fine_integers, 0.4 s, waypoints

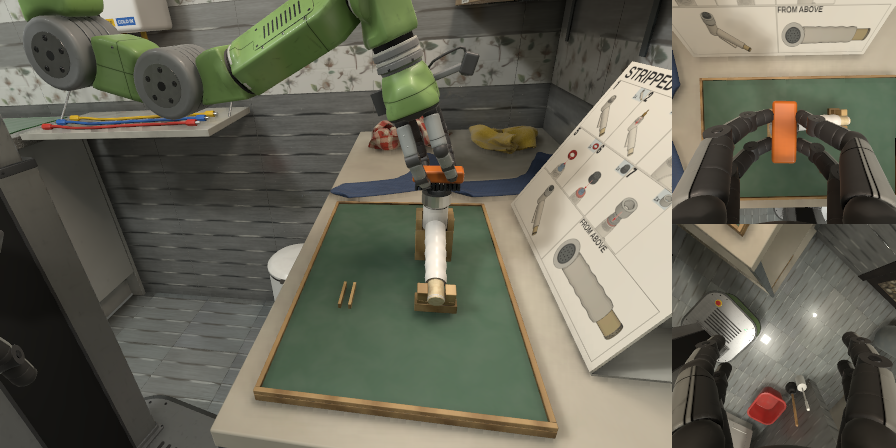R 405 -213 137, 11 6 -99, 76 -65 4, 126, tips 18 -74 147, 18 74 147, -18 74 147, -18 -74 147. L 603 285 159, 34 6 -94, 17 -99 -1, 22, tips 19 19 145, 18 -19 146, -18 -18 145, -18 19 145. Base. Camera 686 -239 360, -38 80 -47, 92 39 -7
40481,-21259,13669,-28350,-13178,-1971,12610,1842,-7384,14667,1842,7365,14673,-1842,7365,14673,-1842,-7365,14673,60257,28534,15917,-30481,-2595,-5409,2171,1851,1910,14544,1842,-1861,14555,-1842,-1842,14523,-1842,1933,14512,0,0,0

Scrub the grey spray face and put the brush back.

40420,-21251,13704,-28346,-13175,-1982,12610,1842,-7381,14668,1842,7362,14674,-1842,7362,14674,-1842,-7362,14674,57538,28143,17567,-30640,-1847,-5377,676,1845,-145,13651,1842,1102,13090,-1842,967,13223,-1842,-960,13185,19,-4,-1
